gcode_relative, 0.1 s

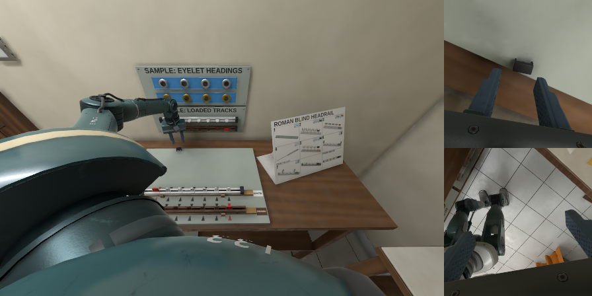R 266 -327 490, 0 -1 -100, 0 -100 1, 110. L 412 634 92, 0 0 -100, -80 60 0, 41. Base. Head 40 43. Camera 92 55 613, 56 47 -68, 64 -77 0

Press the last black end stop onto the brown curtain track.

M100 (base) -2.3 3.1 0.0
